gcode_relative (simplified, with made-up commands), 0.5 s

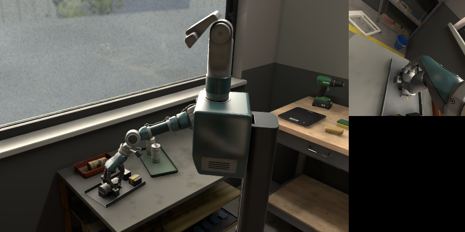R 497 -292 898, -1 -2 -100, 77 63 -2, 20, tips 15 30 124, 24 65 125, 7 65 125, -9 40 60, -21 40 54. Base. Camera 31 973 1800, 14 -91 -39, -99 -16 1

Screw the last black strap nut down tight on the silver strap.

G91 G1 X0.3 Y2.1 Z0.3 A0.0 B-0.6 C-42.4 S5.4
M100 (ring) -0.9 1.6 -1.9
M100 (little) -0.5 2.2 -3.0
M100 (base) 0.0 0.0 -0.1
